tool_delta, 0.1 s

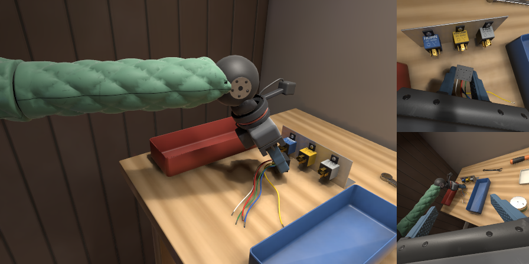R 147 47 15, 17 39 91, 83 43 -34, 110. L 169 334 489, 51 86 6, 12 0 -99, 29. Camera 373, 0 48 88, 100 0 0

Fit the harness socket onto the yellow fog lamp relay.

R500500500500500500500 L508504507515499475490
